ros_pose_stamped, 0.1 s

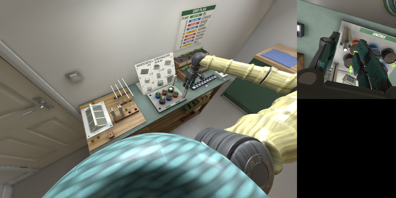R 531 -583 1050, 0 0 -100, -7 100 0, 38. Base. Head -25 53. Camera 117 -33 1666, 55 -25 -80, -42 -91 0
pose: {position: {x: 0.5306, y: -0.5832, z: 1.0504}, orientation: {x: 0.034, y: -0.999, z: 0.002, w: 0.001}}
gripper: {position: 0.0376}
base: {forward: 0.0000, left: 0.0000, turn_left: 0.000}
head: {pan: -0.436, tilt: 0.926}

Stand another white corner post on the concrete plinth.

pose: {position: {x: 0.5339, y: -0.5543, z: 1.0885}, orientation: {x: 0.034, y: -0.999, z: 0.003, w: 0.003}}
head: {pan: -0.433, tilt: 0.925}
